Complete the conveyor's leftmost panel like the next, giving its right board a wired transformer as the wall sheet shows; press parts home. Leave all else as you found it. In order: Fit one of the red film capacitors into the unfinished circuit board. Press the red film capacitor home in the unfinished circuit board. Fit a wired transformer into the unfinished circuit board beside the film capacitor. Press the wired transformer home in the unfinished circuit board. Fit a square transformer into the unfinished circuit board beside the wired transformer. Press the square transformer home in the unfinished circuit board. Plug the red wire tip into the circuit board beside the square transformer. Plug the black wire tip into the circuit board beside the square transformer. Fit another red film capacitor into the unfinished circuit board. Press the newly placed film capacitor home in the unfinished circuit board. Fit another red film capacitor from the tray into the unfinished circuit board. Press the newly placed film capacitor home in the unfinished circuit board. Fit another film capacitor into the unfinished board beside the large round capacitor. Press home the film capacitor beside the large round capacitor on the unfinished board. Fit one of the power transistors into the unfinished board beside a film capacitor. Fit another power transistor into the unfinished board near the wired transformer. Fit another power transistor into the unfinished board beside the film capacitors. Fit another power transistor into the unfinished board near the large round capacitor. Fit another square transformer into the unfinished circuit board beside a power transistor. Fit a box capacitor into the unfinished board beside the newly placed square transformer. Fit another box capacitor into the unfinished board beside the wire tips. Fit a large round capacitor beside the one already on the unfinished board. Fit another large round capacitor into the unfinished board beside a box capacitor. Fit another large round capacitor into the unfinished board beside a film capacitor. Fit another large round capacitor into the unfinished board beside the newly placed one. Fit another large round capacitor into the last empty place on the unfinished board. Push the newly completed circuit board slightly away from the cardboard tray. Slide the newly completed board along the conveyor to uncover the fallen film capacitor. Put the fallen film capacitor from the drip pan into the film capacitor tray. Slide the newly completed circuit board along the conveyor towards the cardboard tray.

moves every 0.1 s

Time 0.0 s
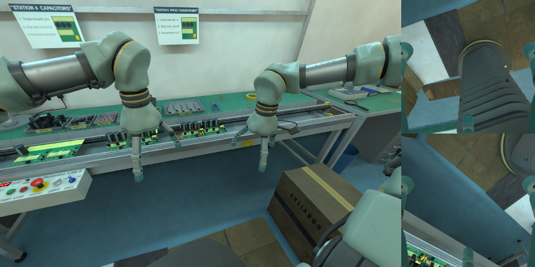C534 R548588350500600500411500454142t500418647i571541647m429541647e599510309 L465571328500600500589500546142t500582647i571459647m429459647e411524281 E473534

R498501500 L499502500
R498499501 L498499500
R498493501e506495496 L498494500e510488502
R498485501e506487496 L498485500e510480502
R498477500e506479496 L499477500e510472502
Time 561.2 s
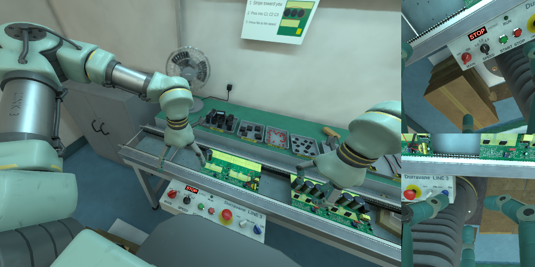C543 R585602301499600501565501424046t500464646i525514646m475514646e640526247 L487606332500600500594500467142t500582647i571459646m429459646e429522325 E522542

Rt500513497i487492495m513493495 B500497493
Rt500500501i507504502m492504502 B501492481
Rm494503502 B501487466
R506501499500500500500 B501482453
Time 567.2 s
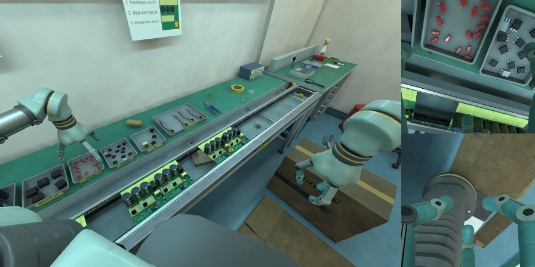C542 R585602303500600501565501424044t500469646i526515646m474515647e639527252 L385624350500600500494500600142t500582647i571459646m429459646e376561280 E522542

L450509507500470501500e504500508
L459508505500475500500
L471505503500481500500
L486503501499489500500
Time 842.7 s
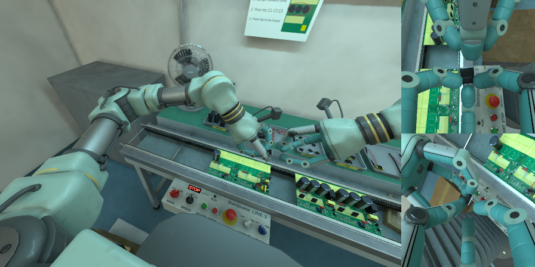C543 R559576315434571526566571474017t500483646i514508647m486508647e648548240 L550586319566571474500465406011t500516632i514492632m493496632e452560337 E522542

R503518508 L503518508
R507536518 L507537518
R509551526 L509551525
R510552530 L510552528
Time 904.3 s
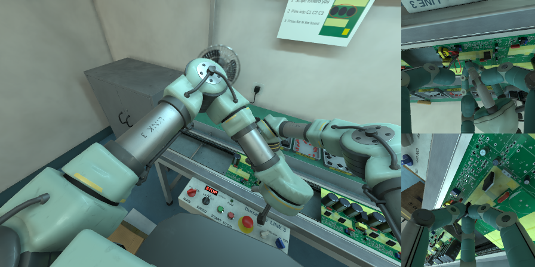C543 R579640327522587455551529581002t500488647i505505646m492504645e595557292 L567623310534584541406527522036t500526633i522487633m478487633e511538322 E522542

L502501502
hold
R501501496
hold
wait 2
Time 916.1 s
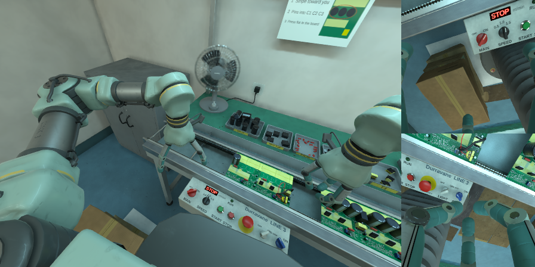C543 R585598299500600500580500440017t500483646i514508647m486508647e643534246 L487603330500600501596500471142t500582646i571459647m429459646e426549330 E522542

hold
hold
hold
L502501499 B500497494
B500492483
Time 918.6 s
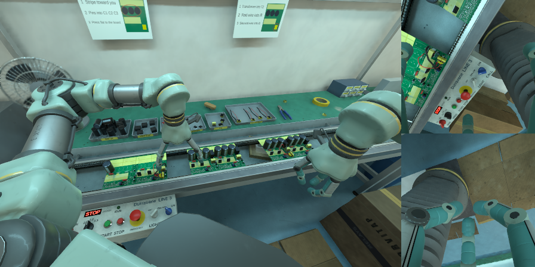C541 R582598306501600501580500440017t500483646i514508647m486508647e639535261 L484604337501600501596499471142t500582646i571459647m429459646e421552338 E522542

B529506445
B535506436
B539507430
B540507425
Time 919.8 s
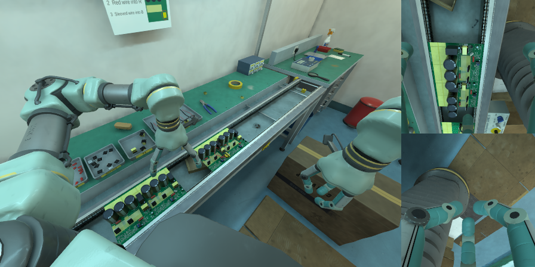C544 R579598292500600501580501439017t500483646i514508647m486508647e636532238 L480603324500600501596500471142t500582646i571459647m429459646e414549321 E522542

hold
hold
hold
hold
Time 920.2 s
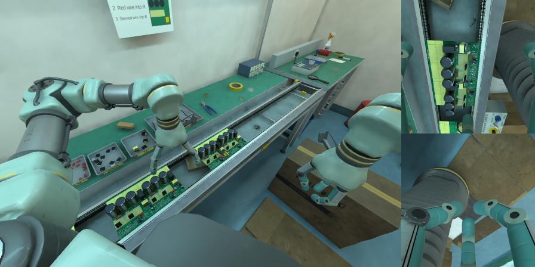C543 R578599297500600500580500440017t500483646i514508647m486508647e633533245 L480604328500600500596500471142t500582646i571459647m429459646e411550324 E522542

hold
hold
hold
hold
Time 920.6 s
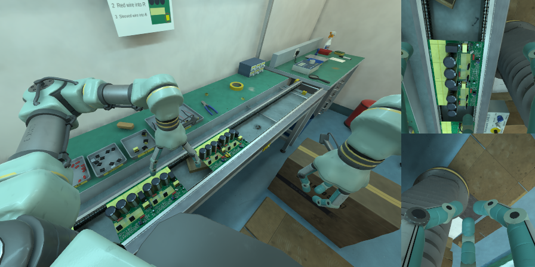C544 R578598295500600500580500440017t500483646i514508647m486508647e636532243 L480603326500600500596500471142t500582646i571459647m429459646e413550323 E522542

L505499496
hold
R501503501 L496503503500497500500 B499501498
L479507507500487500500
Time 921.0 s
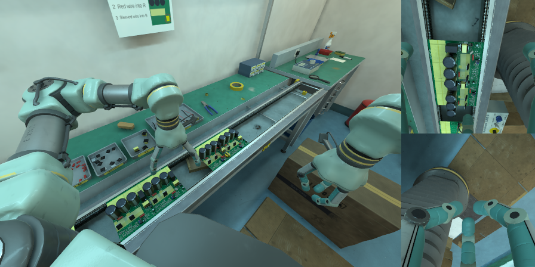C544 R578599296500600500580500440017t500483646i514508647m486508647e634533244 L478604327500600501596500473142t500582646i571459647m429459646e411550323 E522542

R498500496 L458509510500476500500
L446510512500468500500
L448511516500466500500
L451511517500466501500
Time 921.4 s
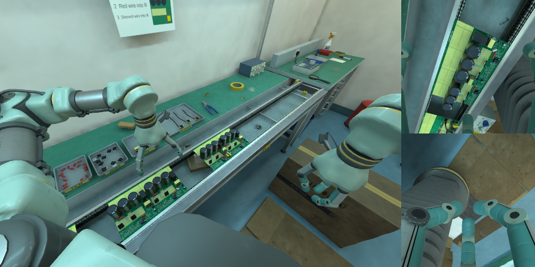C544 R578598295500600500580500440017t500483646i514508647m486508647e635532244 L463607333501600500600499506142t500582646i571459647m429459646e397553312 E522542

L450511517500467501500
L448510516501467500500
L447511516501467500500
L449511517501467500500
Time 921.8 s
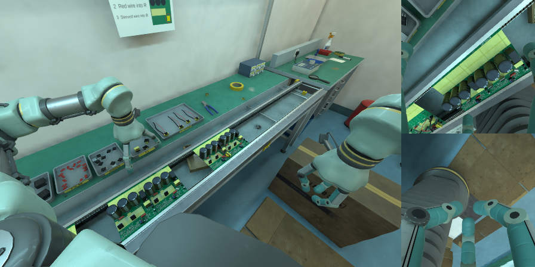C544 R578598295500600500580500440017t500483646i514508647m486508647e635533244 L440612340500600501585500552142t500582646i571459647m429459646e383555299 E522542

L449511517500467501500
L449511517500467501500
L448511517500467501500
R501501498 L449511517501467500500
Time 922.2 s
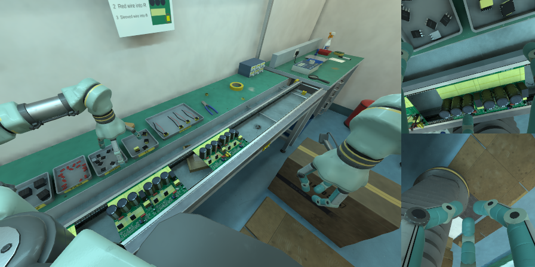C544 R578598295500600500580500440017t500483646i514508647m486508647e635533244 L421616348499600500556500583142t500582646i571459647m429459646e377556289 E522542

L448511517501467500500
L448511516501466500500
L448511517501467501500
L449511517500467501500
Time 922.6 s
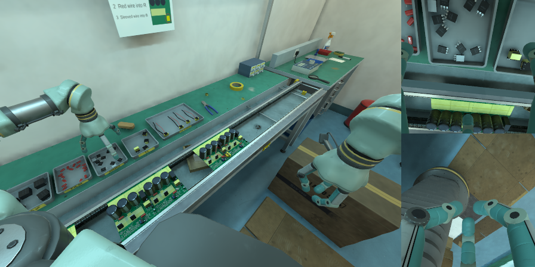C544 R578598295500600500580500440017t500483646i514508647m486508647e635533244 L401620354499600500516500599142t500582646i571459647m429459646e374556284 E522542

L451511516500468501500
L459509513501473500500
L471506508501481500500
L485503503501490500500
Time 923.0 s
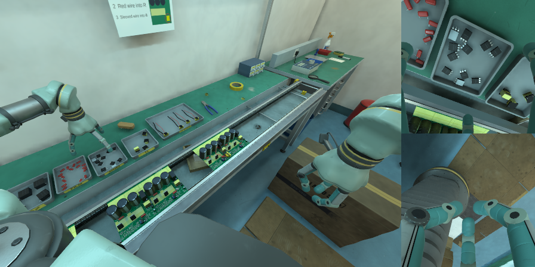C544 R578598295500600500580500440017t500483646i514508647m486508647e635533244 L386623359500600500484500599142t500582646i571459647m429459646e374556284 E522542

hold
hold
L502500498500500501500
hold
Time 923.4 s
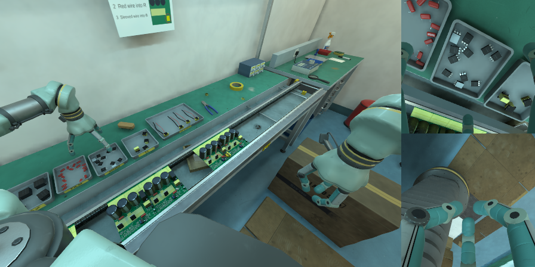C544 R578598295500600500580500440017t500483646i514508647m486508647e635533244 L385623360499600500482500598142t500582646i571459647m429459646e374556284 E522542

hold
L482509498505509507500
L464519499509517513500
L452527498510522518500
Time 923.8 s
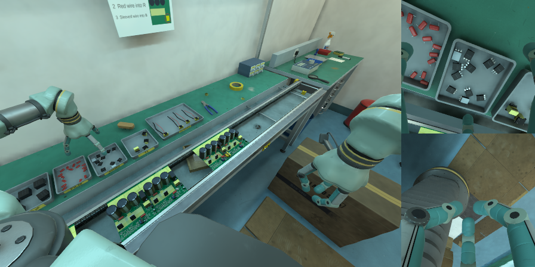C544 R578598295500600500580500440017t500483646i514508647m486508647e635533244 L377628360489599507495492600142t500582646i571459647m429459646e373556282 E522542

L456527498509521517500
L472524498506515512500
L487520497
L498517497
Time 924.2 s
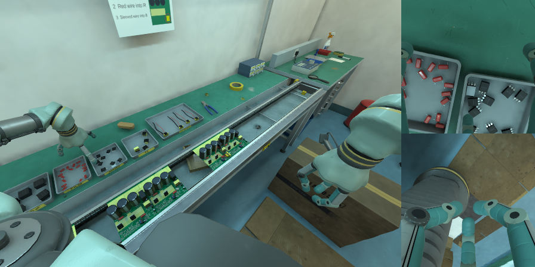C543 R578598295500600500580500440017t500483646i514508647m486508647e635533244 L367636361478596517514486598142t500582646i571459647m429459646e371555278 E522542

L500515497
L501511498
L501507498
L502504497
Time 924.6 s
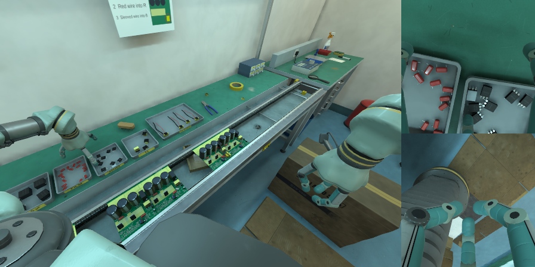C543 R578598295500600500580500440017t500483646i514508647m486508647e635533244 L366639361479596517513486598142t500582646i571459647m429459646e372556279 E522542

L502504497m500501501
L503504498
L504504499
L505504500
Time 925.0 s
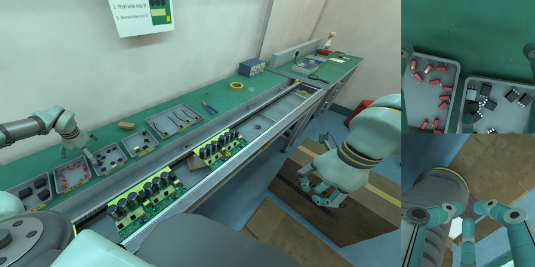C543 R578598296500600500580500440017t500483646i514508647m486508647e635533244 L367639361479597516513487598142t500582646i571459647m431458647e372556280 E522542

L506504501
L508504502m497501499
L509504503m496502499
L510503504m497503499
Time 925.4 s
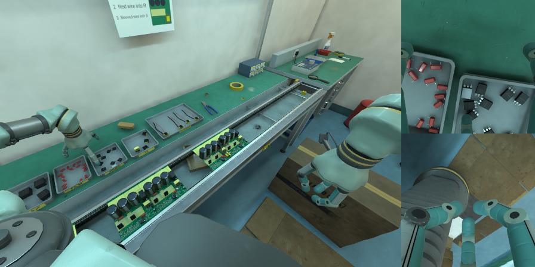C543 R578598296500600500580500440017t500483646i514508647m486508647e635533245 L369640363479597516514487598142t500582646i571459647m429456646e372557281 E522542

L510503504m497504500
L510503504
L510503504m499505501
L510503504
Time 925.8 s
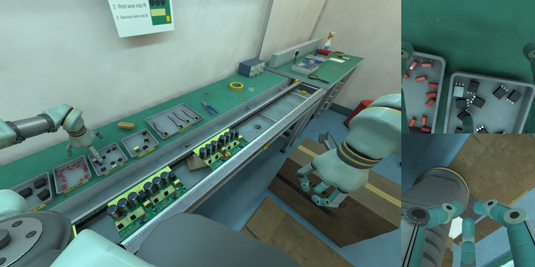C543 R578598296500600500580500440017t500483646i514508647m486508647e635533244 L372640365479597516514487598142t500582646i571459647m426458645e373558283 E522542

L509502504m502505501
L508500503m503504502
L508499502m502499500
L506499500
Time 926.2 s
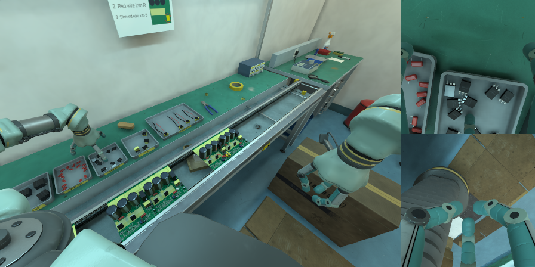C544 R578598295500600500580500440017t500483646i514508647m486508647e635532244 L374640366478596517513486598142t500582646i571459647m428461647e375558285 E522542

Lm501497500
hold
hold
hold
